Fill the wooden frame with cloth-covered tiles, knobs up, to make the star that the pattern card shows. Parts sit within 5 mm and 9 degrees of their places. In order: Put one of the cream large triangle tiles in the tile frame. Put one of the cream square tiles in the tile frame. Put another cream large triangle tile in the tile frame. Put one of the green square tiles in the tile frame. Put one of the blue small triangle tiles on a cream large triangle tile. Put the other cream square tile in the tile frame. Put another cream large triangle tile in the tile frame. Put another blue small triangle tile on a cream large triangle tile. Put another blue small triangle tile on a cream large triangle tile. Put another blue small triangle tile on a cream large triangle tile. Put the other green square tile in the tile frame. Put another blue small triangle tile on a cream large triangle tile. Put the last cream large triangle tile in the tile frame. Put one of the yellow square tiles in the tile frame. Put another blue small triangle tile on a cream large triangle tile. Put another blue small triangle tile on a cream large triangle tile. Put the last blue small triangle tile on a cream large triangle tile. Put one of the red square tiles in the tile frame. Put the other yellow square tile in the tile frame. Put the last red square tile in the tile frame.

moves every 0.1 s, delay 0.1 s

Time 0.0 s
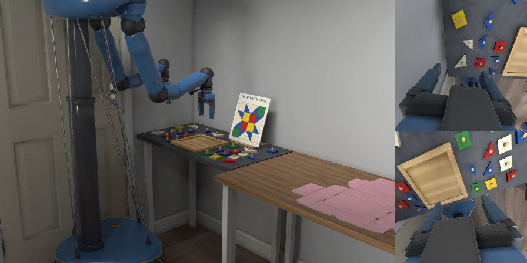C515 R511659902500600500551500414094e450617853 L448659997500600500551500414094e390619945

hold
B502499501
B506496504
B512493507
R502501500 B519489511
B524486514
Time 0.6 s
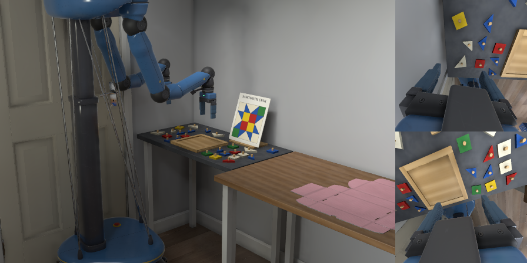C515 R515659905500600500553500415094e456617855 L450659999500600500553500415094e394619945

B528484516
B531483518
B532482520
B532482520
B532482519
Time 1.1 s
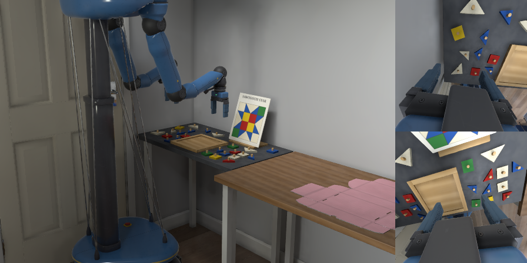C515 R531659914500600500558500419094e472617860 L460659999500600500558500419094e405619946

B531483518
B528484517
B523487514
B518490511
B512493507
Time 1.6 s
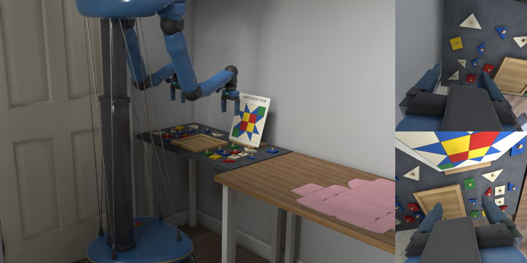C515 R546660925500600500563500423094e491617867 L469659999500600500563500423094e419619949

B506496504
hold
hold
hold
hold
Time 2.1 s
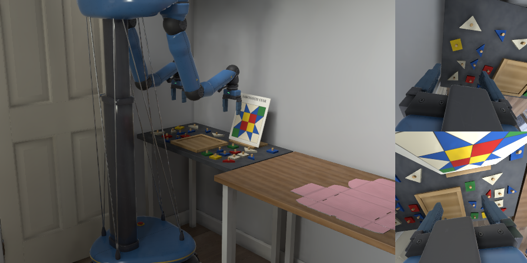C515 R547659926500600500564500423094e495617868 L470659999500600500564500423094e421619949

hold
R501501500 L501501500
R500505500e500505500 L500505500e500505500
R499512500e500514500 L499512500e500514500
R499520500e500520500 L499520500e500520500
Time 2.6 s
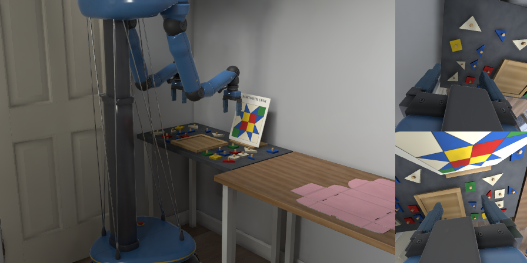C515 R547661926500600500564500423094e495618868 L470661999500600500564500423094e421619949

R500525500e499521499 L500525500e499521499
R500525500e499520499 L500525500e499520499
R500521500e500520500 L500521500e500520500
R500518500e500520500 L500518500e500520500
R500517500e500520500 L500517499e500520500
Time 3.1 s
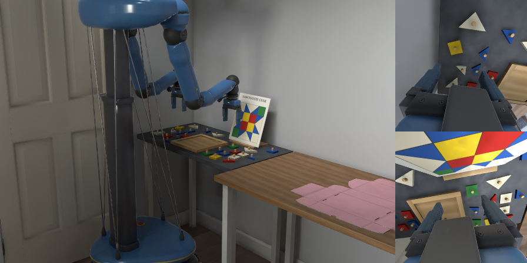C515 R547674926500600500564500423094e494629868 L470674999500600500564500423094e421630949

R500512500e501519501 L500512499e501519501
hold
hold
hold
hold
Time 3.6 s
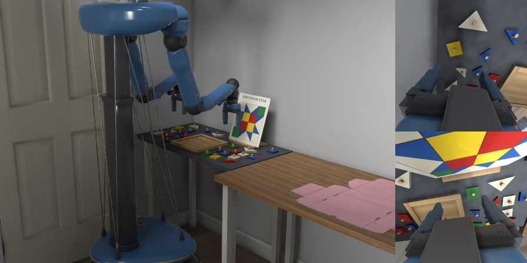C515 R547678927500600500564500423094e495636869 L470678999500600500564500423094e421638949

hold
L510509506500500500460
L521518513500500500460
L530523518500500500460
L535526521500500500460
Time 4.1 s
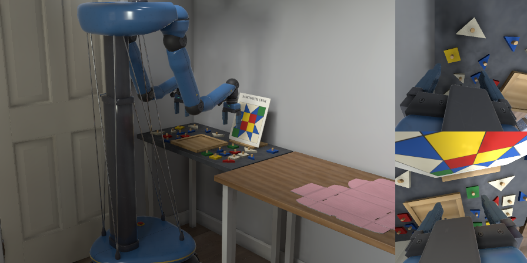C515 R547678926500600500564500423094e495636868 L476683999500600500564500423085e424636952

L535526522500500500460
L533524520501500499462
L526520516501500499500
L518514511
L510507505
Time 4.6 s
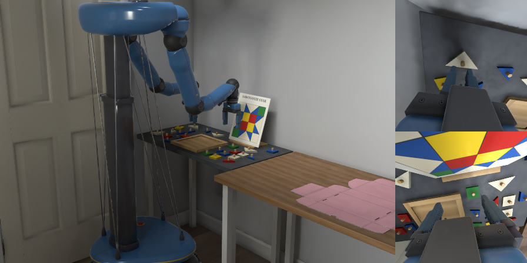C515 R547678926500600500564500423094e495636868 L494697999499600500564500423025e440624967

hold
L500500500
hold
hold
L499505501
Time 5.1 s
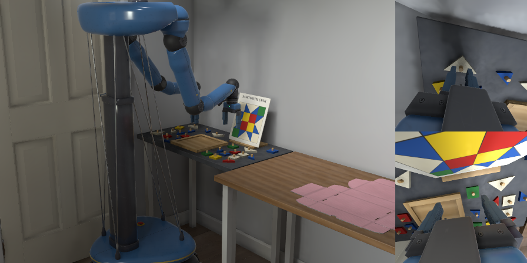C515 R547678926500600500564500423094e495636868 L494698999500600500564500423025e441623968

L499510501
L500511500
L500509499
L500505500
L500501500
